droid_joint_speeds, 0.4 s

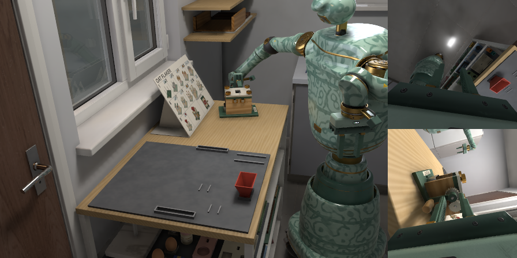R joints 51 81 -93 58 -39 135 -100, 332 -485 85, 21 98 0, -1 0 100, 31. L joints 106 100 -80 125 146 -131 -26, 322 459 208, -1 0 -100, 99 -17 -1, 38. Torso joints 265. Base. Camera 944 1332 772, -17 -89 -43, -98 22 -5

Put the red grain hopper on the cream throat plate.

[0.23, 0.38, 0.16, 0.26, -0.15, -0.19, 0.70, 0.72, 0.00, 0.00, 0.00, 0.00, 0.00, 0.00, -0.01, 0.65, 0.000, 0.000, 0.000, 0.000]
